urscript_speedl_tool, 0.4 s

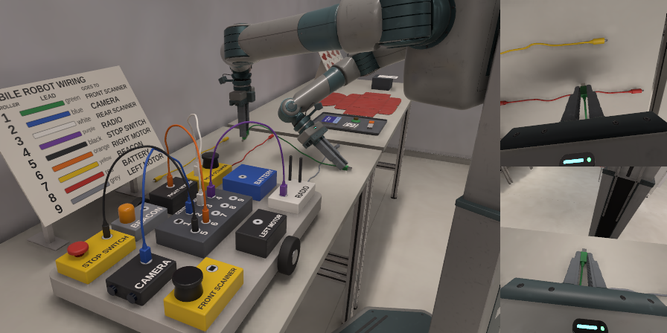R 311 525 1266, 68 62 -39, -50 0 -87, 16. L -22 478 1466, 4 100 -2, 40 0 92, 16. Base. Camera 542, 0 39 92, 100 0 0

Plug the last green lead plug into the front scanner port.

speedl(in_tool([0.044, 0.008, -0.064, 0.01, -0.34, 0.01]), a=5) # right
rq_move(255) # right
speedl(in_tool([-0.013, -0.003, -0.027, 0.00, -0.13, 0.02]), a=5) # left
rq_move(255) # left
set_base([0.000, 0.000, 0.000])
